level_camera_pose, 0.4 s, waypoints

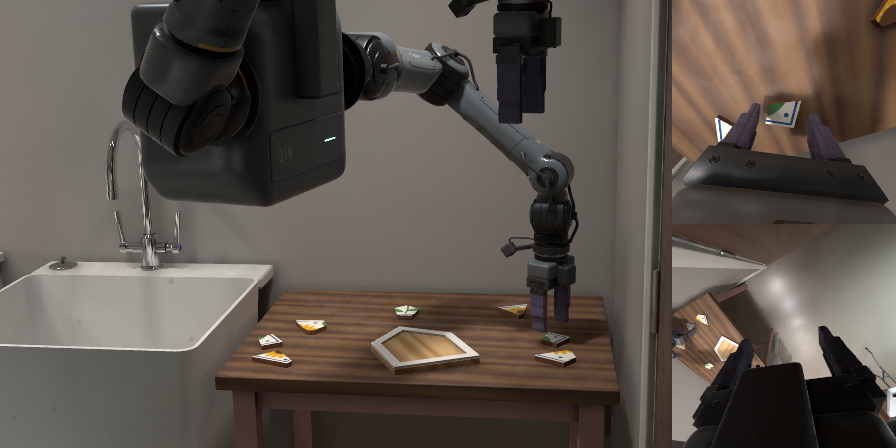R 232 167 1353, 0 100 0, -43 0 -90, 94. L 392 652 1957, 0 100 0, 70 0 72, 65. Base. Camera 1496, -1 22 97, 100 4 0
R558542588500600500457500410094 L598663739500600500570500572065 B500500500

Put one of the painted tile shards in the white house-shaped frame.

L598669739500600500570500572038
